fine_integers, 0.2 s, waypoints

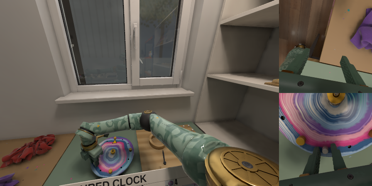R 566 -165 53, 0 0 -100, -98 -20 0, 25. L 585 306 182, 0 0 -100, 78 -63 -1, 70. Base. Camera 161 -70 574, 62 -70 -35, -75 -66 0
56589,-16524,5285,-24330,19833,-13,2470,58494,30564,18197,-28301,-13515,26,7011,0,0,0

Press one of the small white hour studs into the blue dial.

56596,-16536,5314,-24275,19838,46,2470,58516,30557,18176,-28390,-13564,186,7011,0,-2,0
